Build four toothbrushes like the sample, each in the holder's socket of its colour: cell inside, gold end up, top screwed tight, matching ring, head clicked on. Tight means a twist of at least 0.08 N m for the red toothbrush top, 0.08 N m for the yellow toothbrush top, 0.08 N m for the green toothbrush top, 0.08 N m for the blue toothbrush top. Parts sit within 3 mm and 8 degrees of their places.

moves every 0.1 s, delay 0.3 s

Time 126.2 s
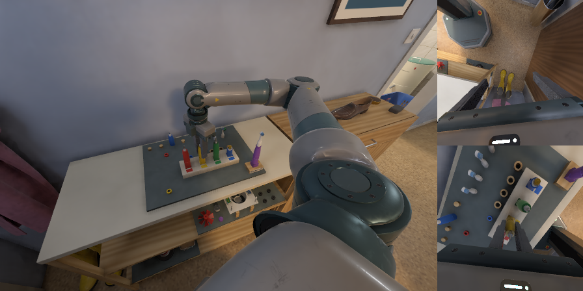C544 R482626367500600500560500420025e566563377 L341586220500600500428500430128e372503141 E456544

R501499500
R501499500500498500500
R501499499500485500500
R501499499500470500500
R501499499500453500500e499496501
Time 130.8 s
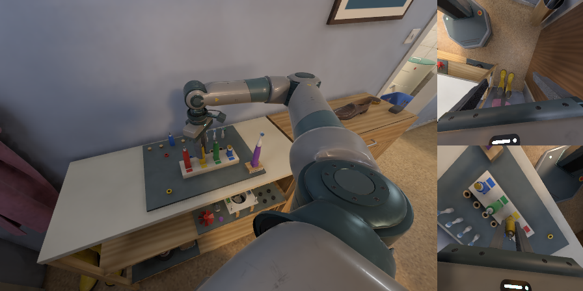C544 R482626367500600500441500420025e567560377 L341586220500600500428500430128e372503141 E456544

R501500500500570500500e498501500
R501500500501570500500
R501500500500570500500
R501499500500570500500
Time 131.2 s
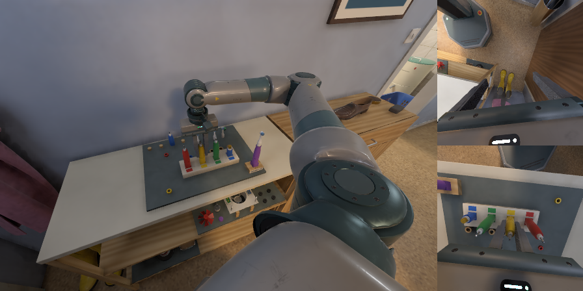C544 R482626367500600500401500489025e567560377 L341585220500600500428500430128e372503141 E456544

R501499500500570500500e500500501
R501499500500570500500
R502499499501570500500
R502499499501570500500
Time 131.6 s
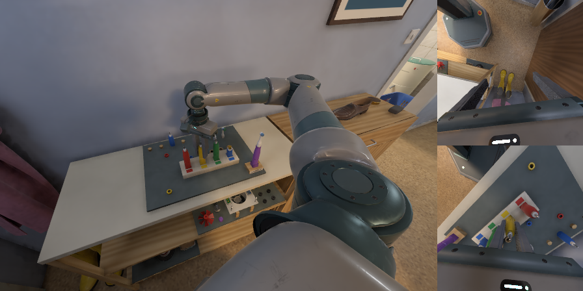C544 R482626367500600500425500566025e567561377 L341586220500600500428500430128e372503141 E456544

R502499499500570500500
R501500500500570500500e498502500
R501500500500570500500
R501500500500570499500
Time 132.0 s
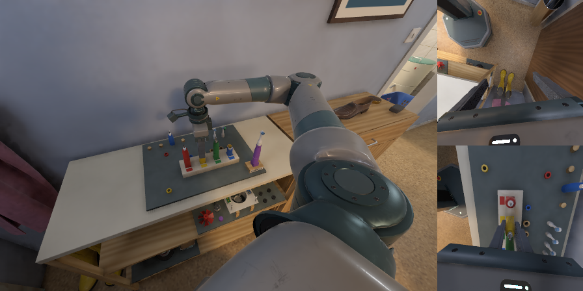C544 R482625366499600500498500600025e567560377 L341584220500600500428500430128e372503141 E456544

R502500499500570500500e498502500
R502499499500570500500
R502499499500570500500
R501499499499570500500e497500501
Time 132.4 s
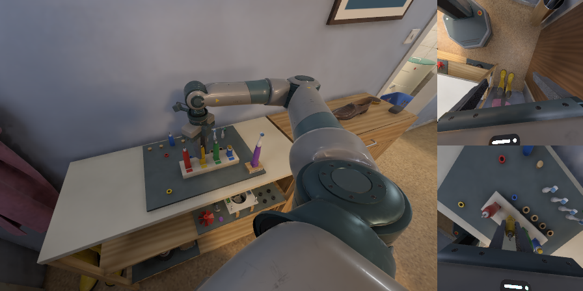C544 R482626367500600500573500568025e567562377 L342586220500600500428500430128e372503141 E456544

R501499500499570500500
R501499500500570500500
R501499499500569500500
R501499499500562500500
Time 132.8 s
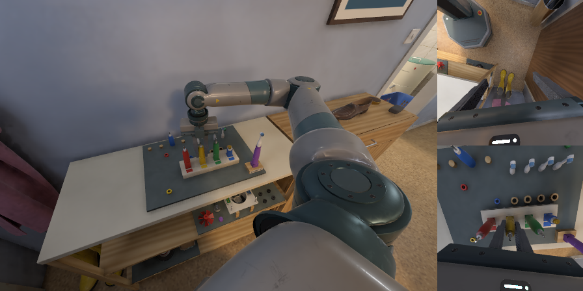C544 R482626367500600500600500492025e567562377 L342585220500600500428500430128e372503141 E456544

R501499499500551500510
R501499499500532500500
hold
hold
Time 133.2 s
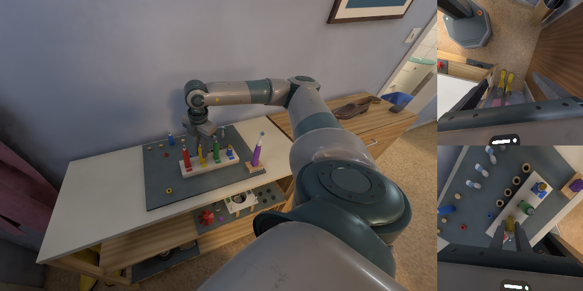C544 R482625367500600500568501426034e567563377 L341585220500600500428500430128e372503141 E456544

R501500500500499500500
R501500500500487500500
R501499500500473500500e499495501
R501499499500457500500
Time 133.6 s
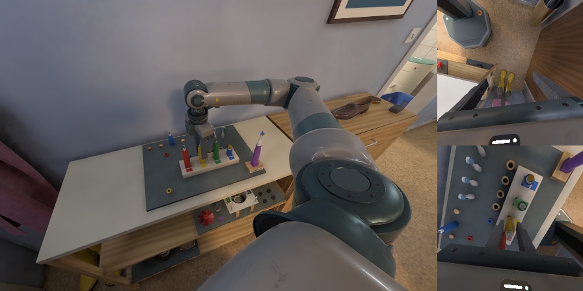C544 R482625367500600501557501418035e567563377 L341585220500600500428500430128e372503141 E456544

R501499499500447500500
R501499499500440500500
R501499500500438500500
R501499500500437500500
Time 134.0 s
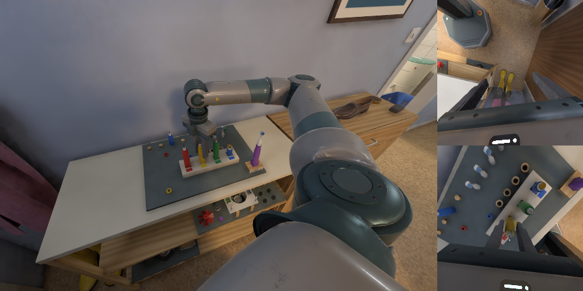C544 R482625366500600500586500449035e567561377 L341584220500600500428500430128e372503141 E456544

R501499500500437500500e498498500
R500499500500437500500
R500499500501437500500
R501500499501437500500
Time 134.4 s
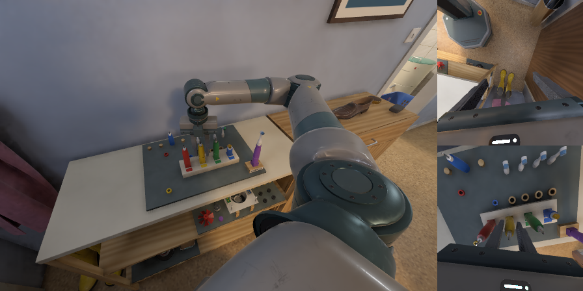C544 R482625367500600500598500520035e567562377 L341585220500600500428500430128e372503141 E456544

R501500499500438500500
R501499499500445500500e499496501
R501499499500455500500
R501499500500471500500
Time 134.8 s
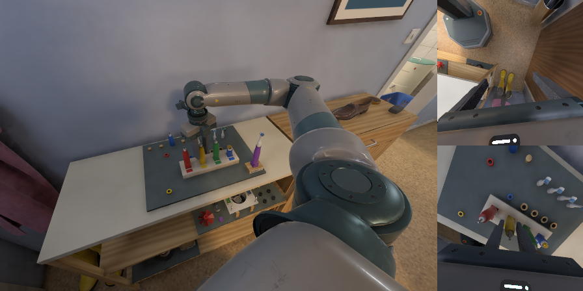C544 R482626367500600500558500582035e567562377 L342586220500600500428500430128e372503141 E456544

hold
hold
R501499499500500500465
hold
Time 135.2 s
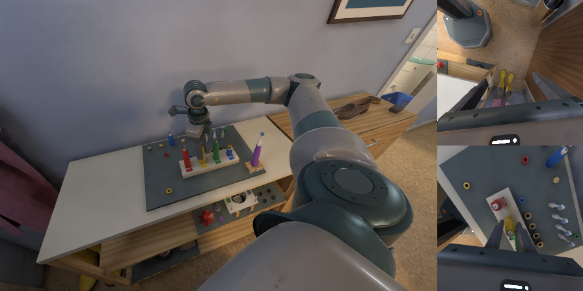C544 R482626367500600500520500598035e566561377 L341585220500600500428500430128e372503141 E456544

hold
hold
R501499499500502500500
R501499499500514501500
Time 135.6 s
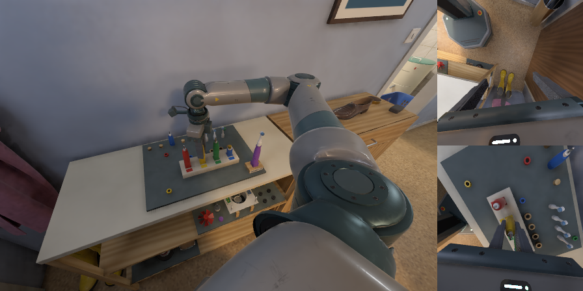C544 R482626367500600500520500598025e566561377 L341585220500600500428500430128e372503141 E456544

R501499499500529501500
R501499499500547500500
R500499500500559500500
R500500500500566500500e498500501
R501500500500569500500
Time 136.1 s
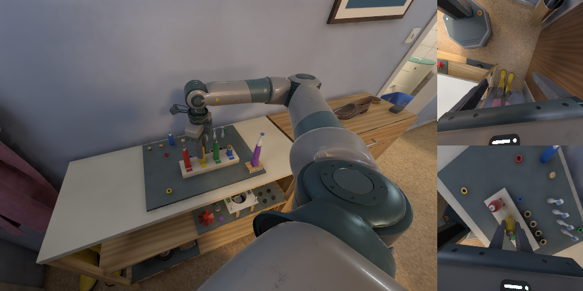C544 R482626366500600500546500589025e567561377 L341585220500600500428500430128e372503141 E456544

R501499500500570501500
R501499500500570501500
R501499500500569500500
R501499500500568500500
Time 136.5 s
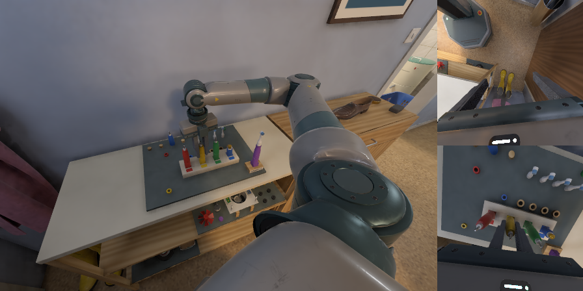C544 R482625367500600500596500529025e567561377 L341585220500600500428500430128e372503141 E456544

R501499500501561500500e497501500
R501499500501550500500
R501500499500532500500
R501500499500517500500
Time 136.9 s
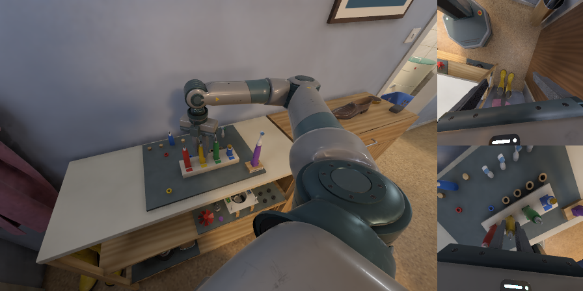C544 R482625367500600500588500452025e567563377 L341585220500600500428500430128e372503141 E456544

hold
hold
hold
R501500499500500500514
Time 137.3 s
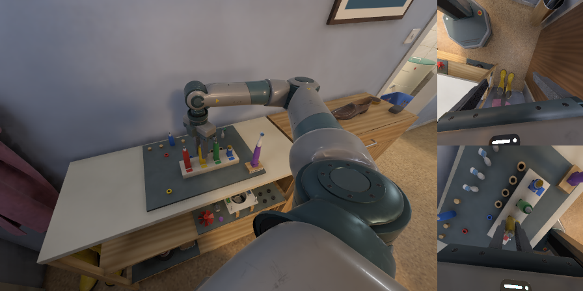C544 R482626367500600500571500429025e567563377 L341586220500600500428500430128e372503141 E456544

hold
hold
R501499500
R501497500500499500500
R501492500500491500500
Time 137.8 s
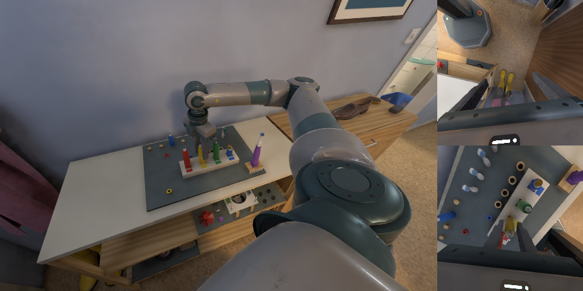C544 R482626366500600500571500429039e567563377 L341586220500600500428500430128e372503141 E456544

R501484499500479500500
R500474499500462500500
R500466500500447500500
R501463499500437500500e496484502
R500464501500433500500e494483502
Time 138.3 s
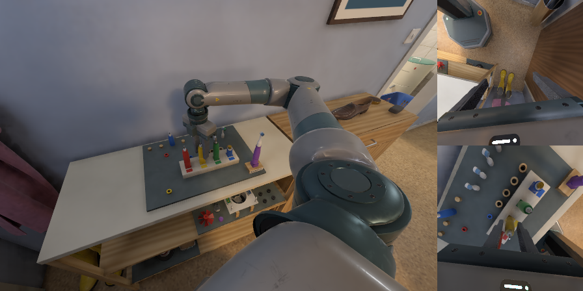C544 R482623366500600500580500440039e566562377 L341586220500600500428500430128e372503141 E456544

R494473506500432500500e488488503
R486484512500433500500e483496504
R479495517500435500500e476501505
R476500520500436500500e475502505
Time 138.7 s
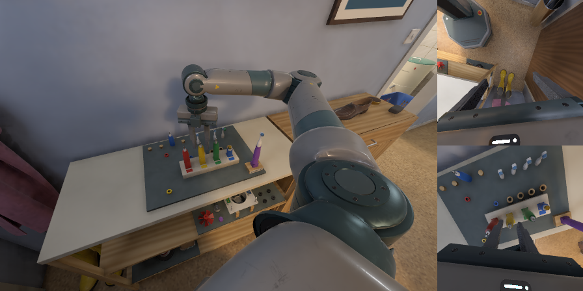C544 R482612367500600500600500509039e565557378 L341586220500600500428500430128e371503141 E456544

R475504522501437500500e474501505
R475504522501437500500 Le499501503
R475504522501437501500e475504503
R475504521500437501500e472503503
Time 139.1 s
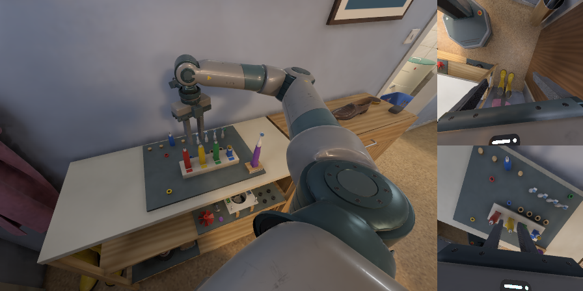C544 R475609373500600499565500576039e557556379 L342586220500600500428500430128e372503141 E456544

R475507521500437500500 Le498499503
R475507522501437500500
R474504522501437501500
R475507521501437501500
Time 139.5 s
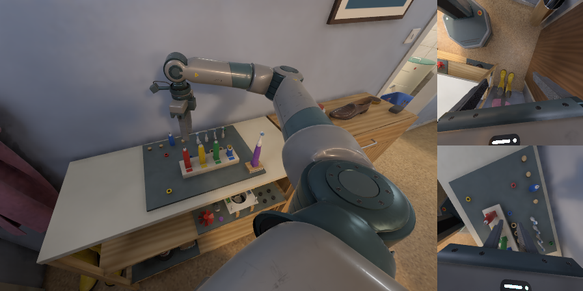C544 R466611380500600499496501600039e549556380 L342585220500600500428500430128e372503141 E456544

R475507521501437501500
R475507521501437500500
R475507522501437500500
R475507522501438500500
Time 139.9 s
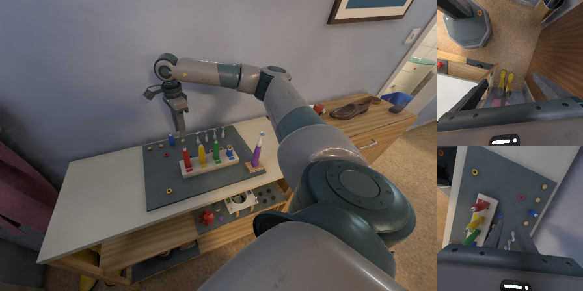C544 R457613388500600500429500570039e540557381 L342585219500600500428500430128e372503141 E456544

R474508523500440500500
R477509520500452500500
R482509516501467501500
R489508510501483501500
